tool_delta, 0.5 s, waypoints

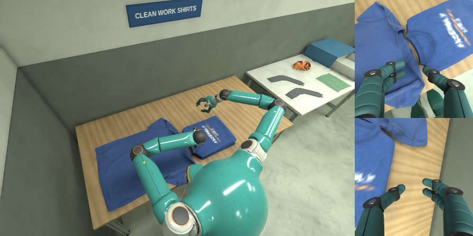R 212 892 865, -52 81 28, -57 -57 59, 35, tips 0 -27 145, 12 26 147, -12 26 146. L 130 907 560, -4 91 41, 100 5 -2, 35, tips 0 27 145, 12 -26 147, -12 -25 146. Base. Camera 1099, 3 76 65, 100 -4 0

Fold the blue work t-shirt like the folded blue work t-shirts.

R499500500500500500499t500500501i500500500m500500500 L500500500500500500499t500500500i500500500m500500500 B532541394
